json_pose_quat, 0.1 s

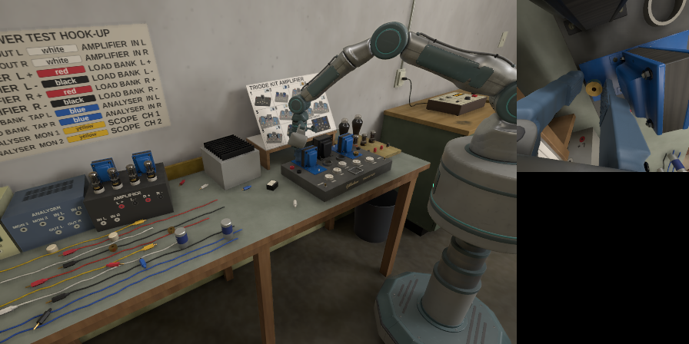R 683 173 55, -3 6 -100, -65 76 6, 32. Base. Camera 82 1067 589, 61 -63 -49, -74 -67 -7
{"arm": {"position": [0.683, 0.173, 0.055], "rotation": [0.006, 0.348, -0.937, -0.032], "gripper": 0.032}, "base": [0.000, 0.000, 0.000]}

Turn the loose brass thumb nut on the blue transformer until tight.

{"arm": {"position": [0.678, 0.168, 0.055], "rotation": [0.015, 0.554, -0.832, -0.027]}}
